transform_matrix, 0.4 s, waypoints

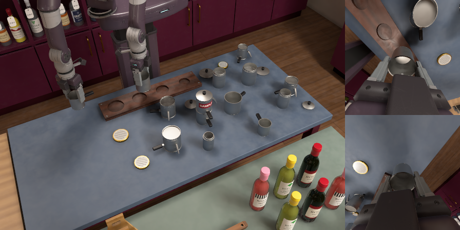R 291 -432 972, 1 0 -100, -77 -63 -1, 61. L 315 -130 974, 0 0 -100, 71 -71 0, 69. Base. Camera 1460 -472 1972, -63 26 -73, 43 90 -5
right matrix: 0.634 -0.773 0.008 0.291 -0.773 -0.634 0.000 -0.432 0.005 -0.006 -1.000 0.972; gripper: 0.061
left matrix: 0.706 0.708 0.004 0.315 0.708 -0.706 -0.002 -0.130 0.001 0.004 -1.000 0.974; gripper: 0.069
base: 0.000 0.000 0.000

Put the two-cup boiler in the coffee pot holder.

right matrix: 0.634 -0.773 0.007 0.291 -0.773 -0.634 -0.001 -0.432 0.006 -0.005 -1.000 0.972; gripper: 0.051
left matrix: 0.706 0.708 0.003 0.314 0.708 -0.706 -0.003 -0.130 0.000 0.004 -1.000 0.932; gripper: 0.060
